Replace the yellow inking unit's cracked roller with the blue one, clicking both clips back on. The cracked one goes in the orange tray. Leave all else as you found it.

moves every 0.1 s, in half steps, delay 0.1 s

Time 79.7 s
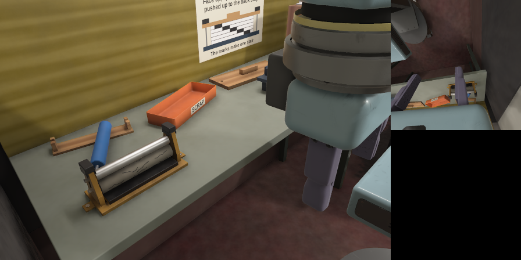C531 R519539289499600500424499435072e585466332

hold
R498500507497508503500
R494502521494522506500
R491504545490532509500
R485506567488532510500
R481508583488532508500
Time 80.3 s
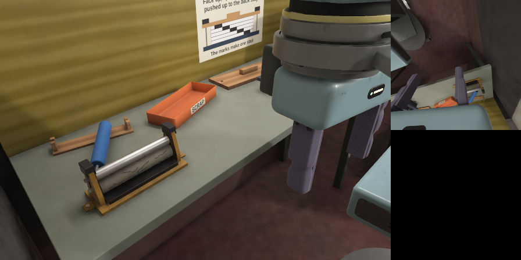C531 R516540298492600494413490452072e589463337

R479510588488532508500
R479508590486532508500
R480508592485532507500
R481508589485532507500
R479508590485532507500
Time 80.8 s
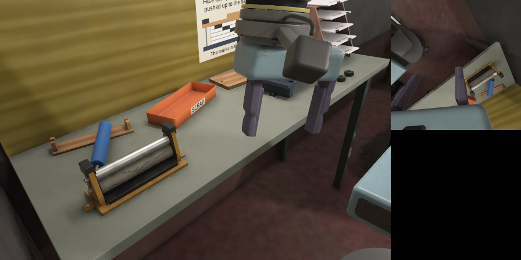C531 R511542322482597484404479482072e592459348

R480508592485532505500
R479508588484530503500
R481508589482530503500
R479508590482530503500
R480508592482532503500
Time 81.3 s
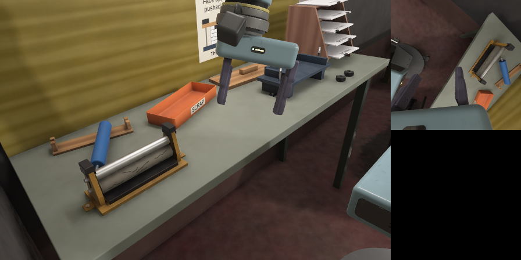C531 R505545348473593476404476515072e591459357

R479508590482530503500
R479508590480528502500
R477508591480530502500
R479508590480530502500
R481508589479528500500
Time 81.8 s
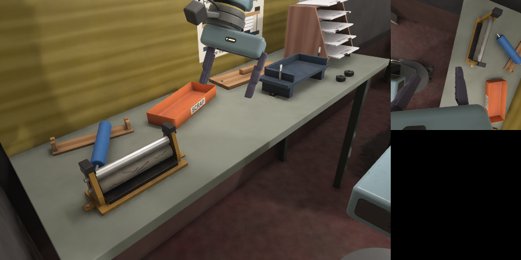C531 R499547373463587468413479546072e586461368

R478508592477528499500
R478508592477528499500
R479508590477526499500
R480508586477526499500
R486506569479522500500
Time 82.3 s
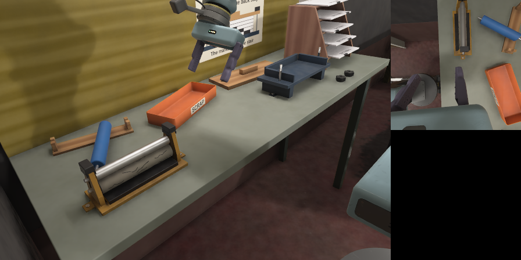C531 R494549397455580460428494569072e577467381

R490504549483518499500
R493502525489510499500
R497500509
Re498500492
hold
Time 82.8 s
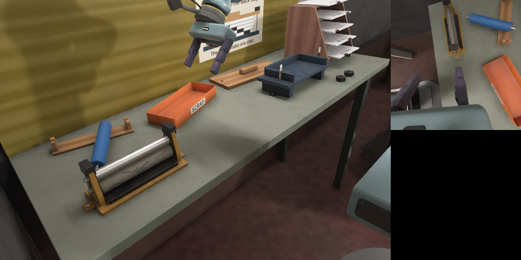C531 R492549405452576457434500575072e575470385

hold
R499502498500502500471
R494512494
R483526486
R468550478
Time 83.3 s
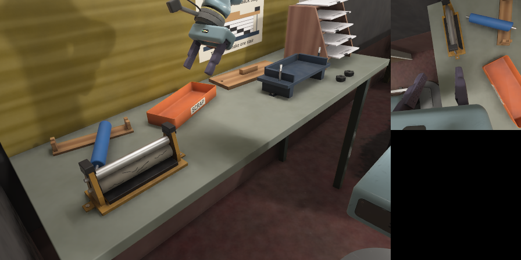C531 R491551403451576458435500576052e574470384

R457568469
R454576466
R456572465501500502500
R465556473
R478534484
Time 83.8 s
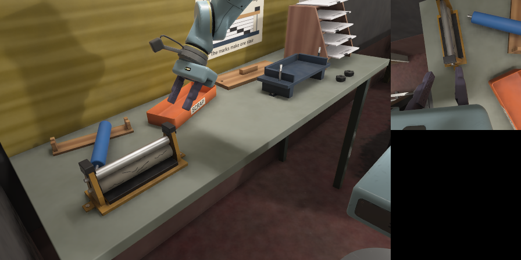C531 R480570395451576458435500576043e562479384

R489514493
hold
hold
hold
R499504498
R494510495
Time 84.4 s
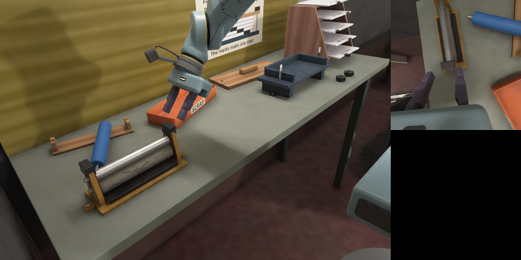C531 R478573394451576458435499576043e559482384

R490518488
R487524485
R487522485
R490518488
R498510492
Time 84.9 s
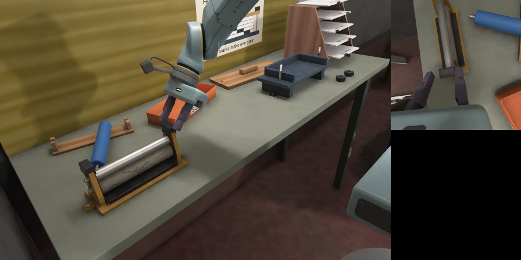C531 R475578390451576458435500576043e556485384

hold
R499500498
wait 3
R501500498500500500460
R501500498500500500460
R501500498500500500460
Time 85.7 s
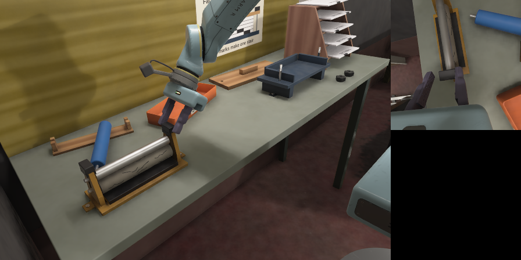C531 R475579390451576458435499576041e555486383

R499500498500500500463
hold
hold
hold
R499494498
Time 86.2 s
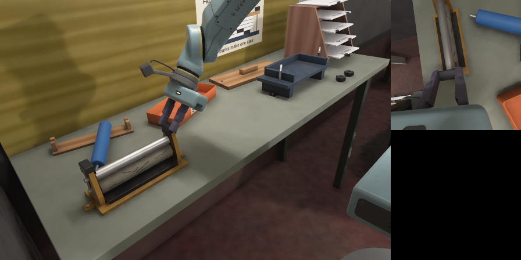C531 R475579390451576458435499576030e555486383

R500488500
R500474500
R500466500
R503458503
R509462508
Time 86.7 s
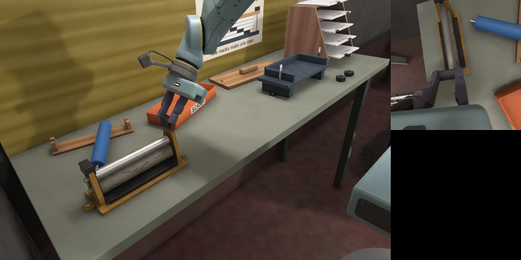C531 R475572389451576458435499576030e557483382

R520496519
R532536528
R538570534
R540586536
R534588529
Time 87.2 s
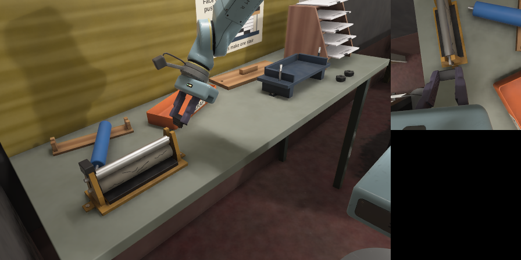C531 R483582397451576458435499576030e558485389

R525578522
R514560510
R503538503
R500522500
R500512500
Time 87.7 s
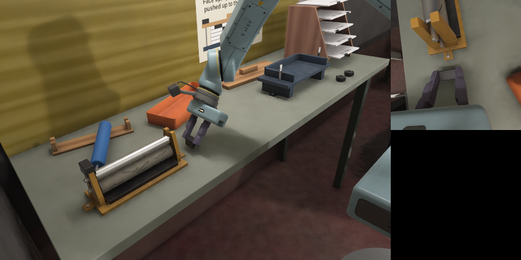C531 R487596400451576458435499576030e554492395

hold
hold
R500502500500500500513
hold
hold
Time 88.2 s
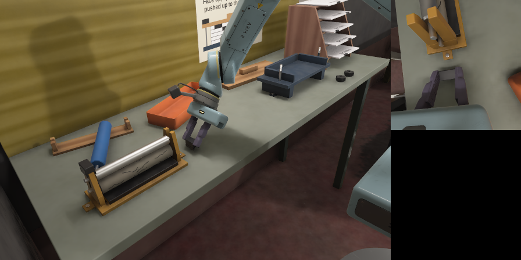C531 R487597400451576458435499576039e554493396

hold
R498498501
R495498506
R495492506
R499482502
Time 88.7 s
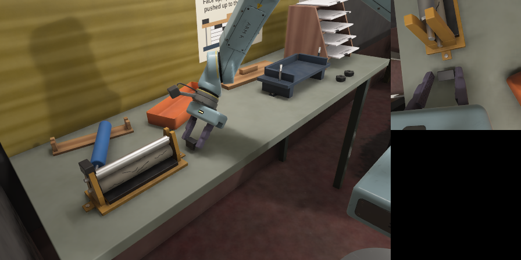C531 R486596401451576458435499576043e554493396

R500462500
R500440500
R497428497
R491426492
R475442478
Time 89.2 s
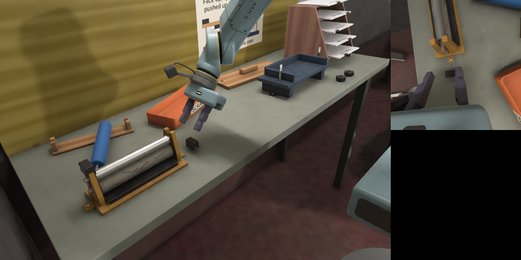C531 R486582400450576458435499576043e558486392

R452462460
R436480446
R427490439
R423492434
R423494432e460532450
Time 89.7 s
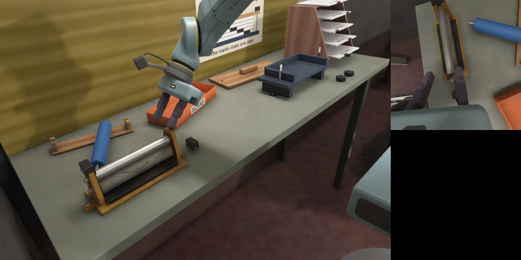C531 R468574386451576458435500576043e553487380

R423494432
R423496432
R424496435502500499500
R426498437
R434506443
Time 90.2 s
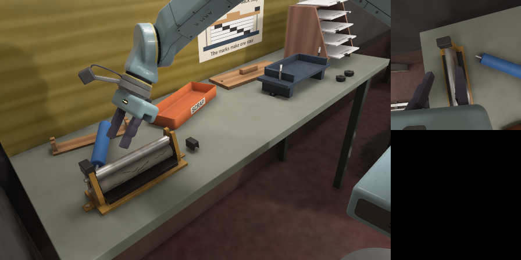C531 R449573369451577458435499576043e545495370

R446518454
R463524467
R478524477
R490518486
R496510493
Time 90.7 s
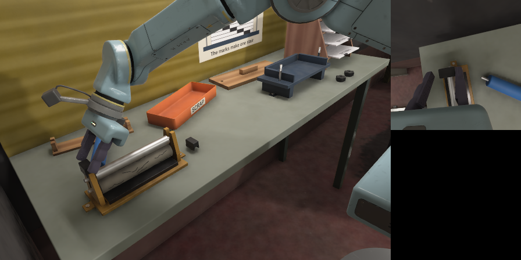C531 R438578358451577459435499576043e537508363

hold
hold
hold
R500500500500500500460
R500500500500500500460
R500500500500500500460
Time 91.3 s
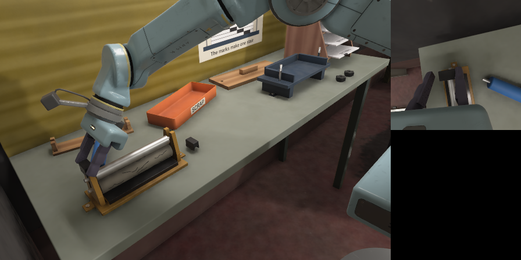C531 R438579358451577458435499576039e537508363

R500500500500500500467
hold
hold
hold
R498496501
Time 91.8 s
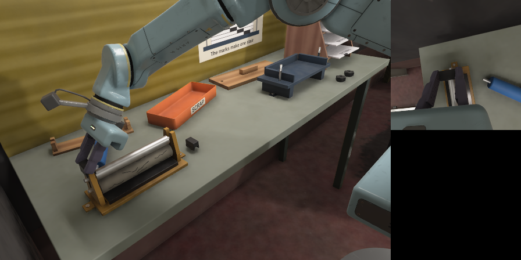C531 R438579358451577458435499576030e537508363

R498488501
R498476501
R501468502
R503466510
R505470524
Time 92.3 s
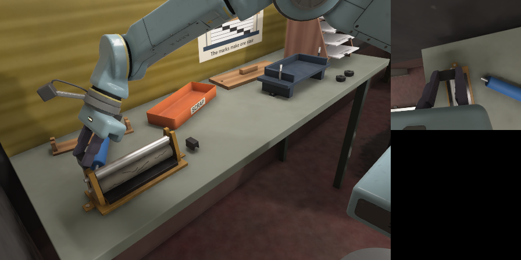C531 R438572359451577459435499576030e538506363

R506496548
R509526570
R514546586
R515554590
R512556588
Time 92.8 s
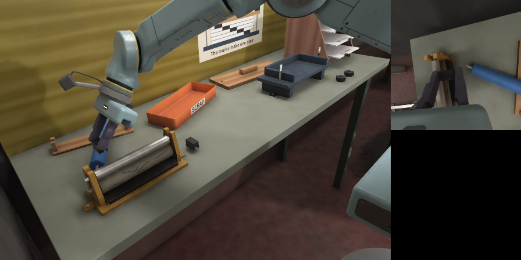C531 R441579378451577458435499576030e538509374

R512558582
R511558564
R507556542
R502546520
R500532508
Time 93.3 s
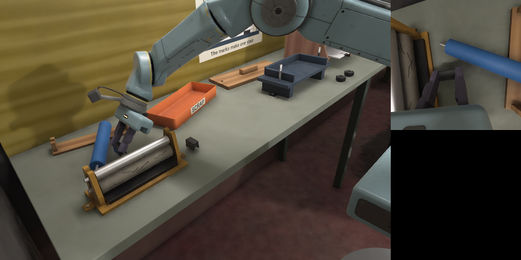C531 R443593392451577458435499576030e536517384

R500520500
R499510498
hold
hold
R500502500500500500511
hold
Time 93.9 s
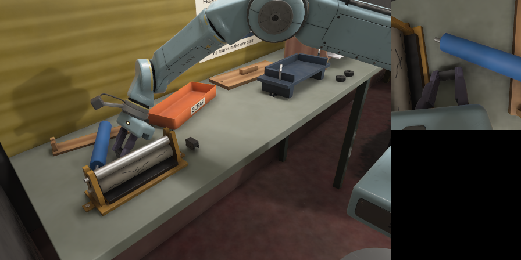C531 R443597393451577459435499576030e535520385

hold
hold
hold
R497498505
R495490506
